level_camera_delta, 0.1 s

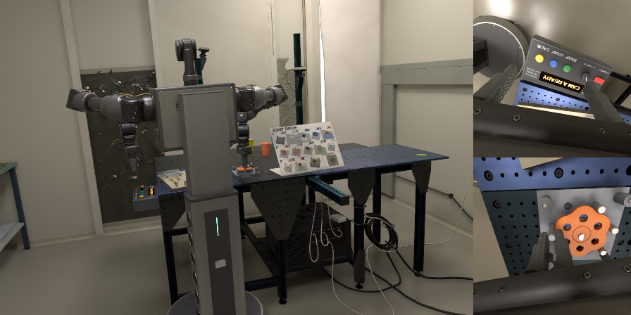R 14 504 2166, 0 100 0, -41 0 91, 11. L -582 425 1967, 0 100 0, -36 0 93, 102. Base. Camera 574, -1 20 98, 100 7 0

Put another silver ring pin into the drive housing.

R500505500500500500489 L500500500 B500500500
